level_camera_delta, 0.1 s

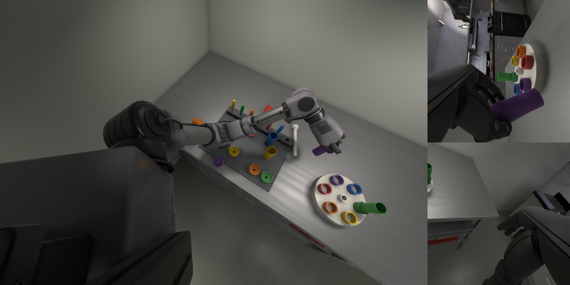R 380 391 -393, 0 100 0, 99 0 15, 96, tips 15 -12 123, 26 105 124, 5 106 125, -16 106 122, -40 102 103. L 455 524 224, 76 64 -10, -4 20 98, 30, tips 15 -23 124, 22 -68 125, 5 -69 125, -12 -42 56, -28 -40 51. Base. Head 81 66. Camera 1530, 0 91 41, 100 0 0

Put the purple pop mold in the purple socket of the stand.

L513498471504509485486t502481495i499511497m500508497r500501501l500500501 B500500500
